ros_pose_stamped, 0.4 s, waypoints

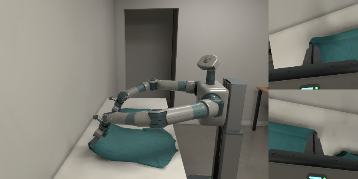R 881 -84 94, 53 4 -85, 8 -100 0, 3. L 878 339 95, 52 -8 -85, -14 -99 0, 4. Base. Camera 418 1470 819, 14 -95 -27, -99 -14 -1
right_pose: {position: {x: 0.8815, y: -0.0841, z: 0.0940}, orientation: {x: -0.961, y: -0.041, z: -0.274, w: 0.011}}
right_gripper: {position: 0.0028}
left_pose: {position: {x: 0.8781, y: 0.3389, z: 0.0950}, orientation: {x: 0.959, y: -0.068, z: 0.274, w: 0.021}}
left_gripper: {position: 0.0037}
base: {forward: 0.0000, left: 0.0000, turn_left: 0.000}

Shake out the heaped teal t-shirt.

right_pose: {position: {x: 0.8802, y: -0.0840, z: 0.0959}, orientation: {x: -0.961, y: -0.040, z: -0.273, w: 0.011}}
right_gripper: {position: 0.0000}
left_pose: {position: {x: 0.8769, y: 0.3390, z: 0.0968}, orientation: {x: 0.960, y: -0.071, z: 0.271, w: 0.020}}
left_gripper: {position: 0.0000}
base: {forward: 0.0008, left: 0.0000, turn_left: 0.000}
